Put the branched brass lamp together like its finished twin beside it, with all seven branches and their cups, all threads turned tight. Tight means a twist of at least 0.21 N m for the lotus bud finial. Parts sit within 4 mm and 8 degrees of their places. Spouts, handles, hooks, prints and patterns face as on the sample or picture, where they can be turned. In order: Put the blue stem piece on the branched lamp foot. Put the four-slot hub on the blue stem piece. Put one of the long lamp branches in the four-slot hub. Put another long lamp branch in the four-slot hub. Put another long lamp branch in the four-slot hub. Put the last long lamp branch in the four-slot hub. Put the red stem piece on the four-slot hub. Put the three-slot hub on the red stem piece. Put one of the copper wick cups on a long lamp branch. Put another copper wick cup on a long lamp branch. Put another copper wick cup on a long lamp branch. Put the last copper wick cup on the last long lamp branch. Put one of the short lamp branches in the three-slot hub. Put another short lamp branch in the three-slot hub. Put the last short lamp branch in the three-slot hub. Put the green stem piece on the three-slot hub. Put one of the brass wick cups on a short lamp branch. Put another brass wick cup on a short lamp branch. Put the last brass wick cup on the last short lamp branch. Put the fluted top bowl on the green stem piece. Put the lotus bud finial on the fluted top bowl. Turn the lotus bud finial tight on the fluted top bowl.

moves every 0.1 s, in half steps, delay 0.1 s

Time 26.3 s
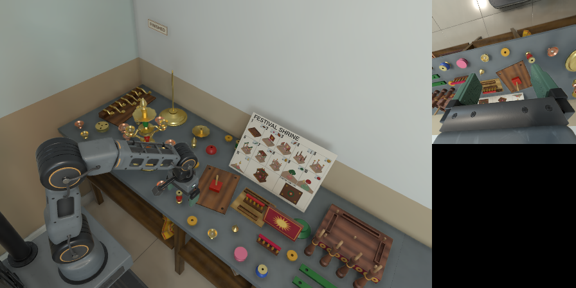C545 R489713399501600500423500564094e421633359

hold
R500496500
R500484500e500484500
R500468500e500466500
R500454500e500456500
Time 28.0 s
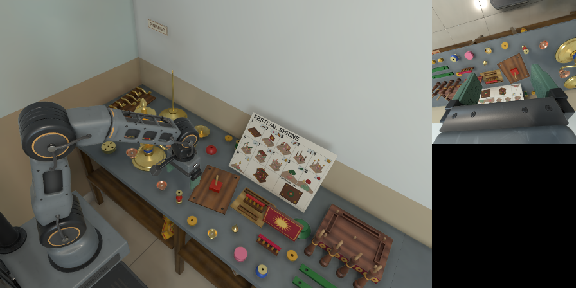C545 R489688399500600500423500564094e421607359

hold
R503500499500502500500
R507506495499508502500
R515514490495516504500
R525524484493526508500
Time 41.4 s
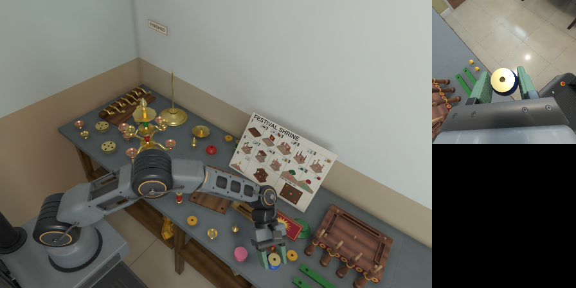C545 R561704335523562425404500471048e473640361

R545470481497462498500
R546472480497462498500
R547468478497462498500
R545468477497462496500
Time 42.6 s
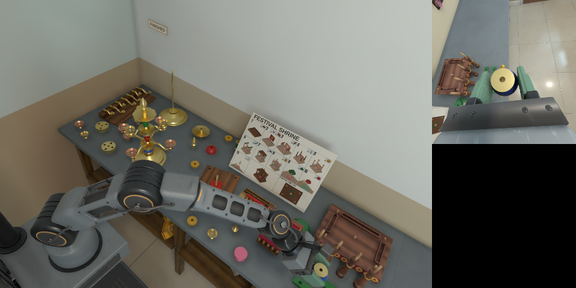C545 R588686322573554459451500413048e470635348

hold
hold
B499500505
B498500513
B496500524
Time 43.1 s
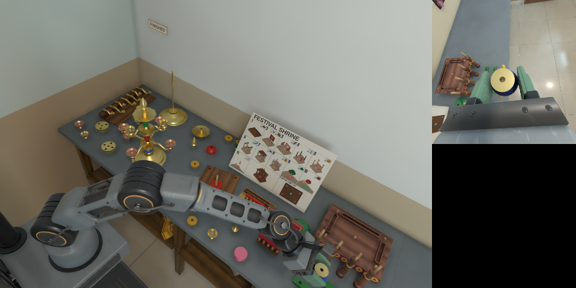C545 R588686323573555459452500412048e470635348

R499498502 B495500534
B493500542
R500498504 B492500550
B491499557
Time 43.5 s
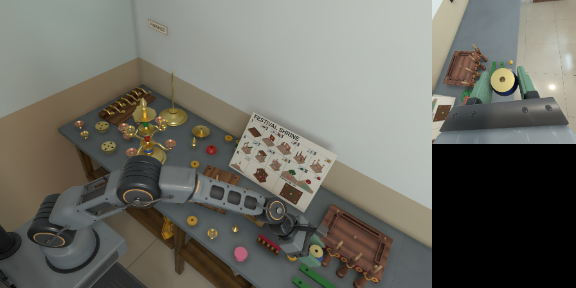C545 R587686335576555465458500409048e468635352

B490499564
R499498502 B489499570
B488499574
B487499579
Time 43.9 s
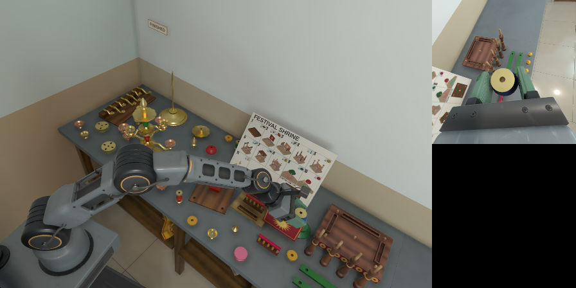C545 R582686370582555481477500403048e462635361

B486499581
B486499583
B487499583
R499500502 B487499584
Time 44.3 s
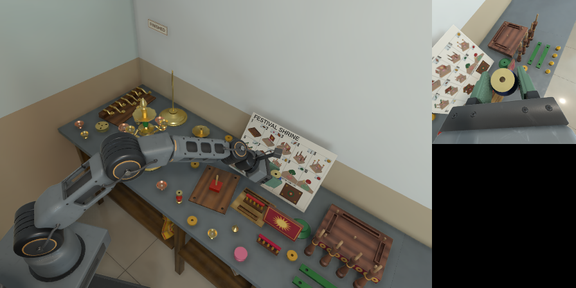C545 R569686402584555498498500400048e452635371

B487499582
B487499579
B488499574
R501498498 B489499569
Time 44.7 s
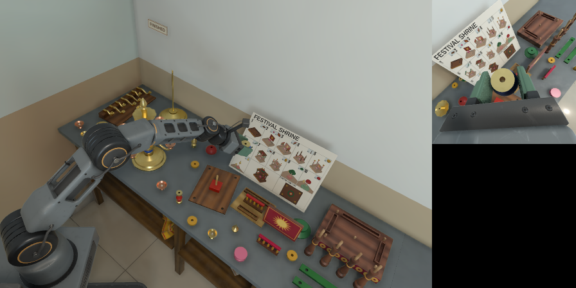C545 R546686437582555518522500402048e440636378

B490499563
B491499556
B492499548
B493499540
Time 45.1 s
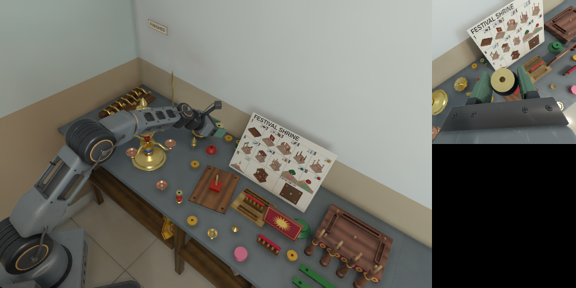C545 R519686463576555536543500410048e430635381

R501498498 B495499531
B496500522
R501500498 B498500513
R504500497 B501500505
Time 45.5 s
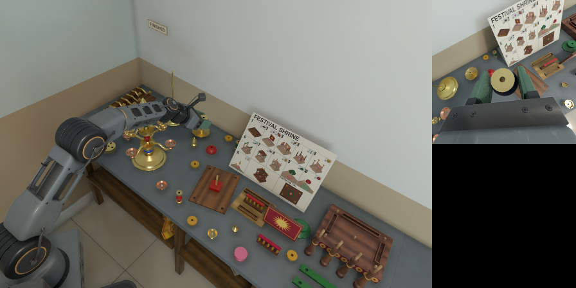C545 R506685471572554542551500414048e424635382

B507500501
B515500500
B525500502
B534500503
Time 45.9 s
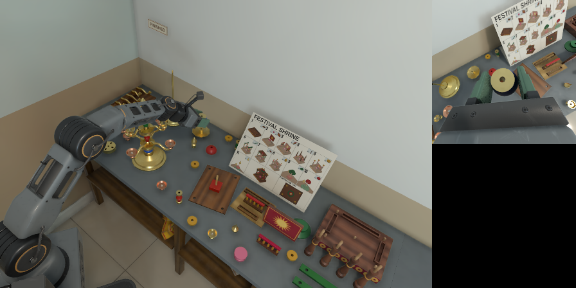C545 R504686473572555544552500415048e423635385

B541500504
B548500505
B555500505
B562500505
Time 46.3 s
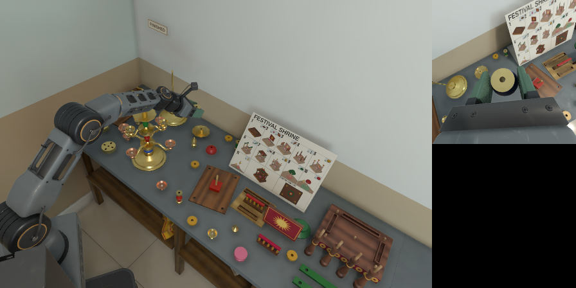C545 R497686491571555544553500415048e417635401

B566500505
B569500505
B571500505
B572500504
